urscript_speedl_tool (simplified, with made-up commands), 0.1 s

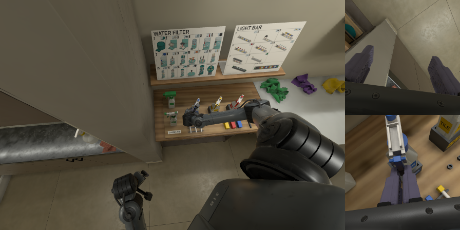R 163 866 445, 31 69 65, 90 0 -44, 9. L -173 738 -35, 0 100 0, -64 0 -77, 94. Base. Head -50 65. Camera 1886, 0 90 43, 100 0 0

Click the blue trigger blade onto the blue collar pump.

right: speedl(in_tool([-0.003, 0.002, 0.023, 0.04, 0.01, -0.04]), a=5)
right: rq_move(255)
left: speedl(in_tool([0.000, 0.000, 0.000, 0.00, 0.00, 0.00]), a=5)
left: rq_move(0)
set_base([0.000, 0.000, 0.00])
set_head([0.00, 0.00])
